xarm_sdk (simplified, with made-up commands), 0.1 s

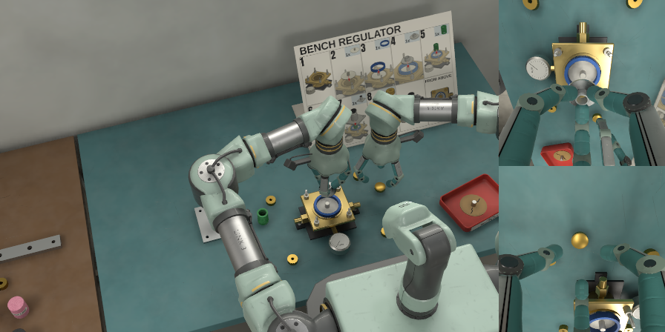R 520 -148 72, 0 0 -100, -87 50 0, 51, tips 0 -34 147, 28 17 147, -29 17 147. L 479 0 141, 0 0 -100, 87 50 0, 14, tips 0 15 146, 13 -7 146, -13 -7 146. Base. Camera -473 340 1523, 61 -10 -79, -26 -96 -7
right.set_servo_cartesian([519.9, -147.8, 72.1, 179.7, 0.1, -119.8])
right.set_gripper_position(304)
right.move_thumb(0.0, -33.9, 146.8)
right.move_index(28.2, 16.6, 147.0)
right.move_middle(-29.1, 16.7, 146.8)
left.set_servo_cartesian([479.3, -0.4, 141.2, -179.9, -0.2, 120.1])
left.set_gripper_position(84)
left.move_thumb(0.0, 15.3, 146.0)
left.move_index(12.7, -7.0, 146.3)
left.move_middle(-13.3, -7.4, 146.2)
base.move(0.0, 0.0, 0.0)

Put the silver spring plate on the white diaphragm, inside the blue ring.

right.set_servo_cartesian([522.4, -156.3, 55.4, 180.0, -0.1, -119.8])
right.set_gripper_position(250)
right.move_thumb(0.0, -29.4, 146.9)
right.move_index(24.5, 14.0, 146.5)
right.move_middle(-25.3, 14.6, 146.9)
left.set_servo_cartesian([480.5, -2.8, 139.5, -179.9, 0.1, 120.1])
left.set_gripper_position(0)
left.move_thumb(0.0, 12.2, 145.1)
left.move_index(8.8, -4.8, 144.2)
left.move_middle(-9.2, -5.4, 144.0)
base.move(-0.1, 0.0, 0.0)
